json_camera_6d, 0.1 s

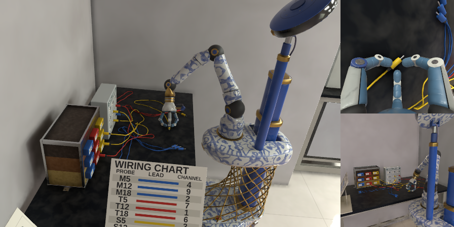R -9 81 1804, -3 100 0, -82 -2 -57, 25, tips 0 -20 133, 18 10 133, -18 10 132. Base. Camera 990, 7 -86 -50
{"arm": {"position": [-0.009, 0.081, 1.804], "rotation": [0.565, 0.021, -0.825, -0.825, -0.024, -0.565], "gripper": 0.025, "thumb": [0.000, -0.020, 0.133], "index": [0.018, 0.010, 0.133], "middle": [-0.018, 0.010, 0.132]}, "base": [0.000, 0.000, 0.000]}

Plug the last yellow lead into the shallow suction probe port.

{"arm": {"position": [-0.009, 0.092, 1.809], "rotation": [0.569, 0.018, -0.822, -0.822, -0.012, -0.570], "gripper": 0.019, "thumb": [0.000, -0.016, 0.133], "index": [0.015, 0.009, 0.133], "middle": [-0.015, 0.008, 0.132]}, "base": [0.000, 0.000, 0.000]}
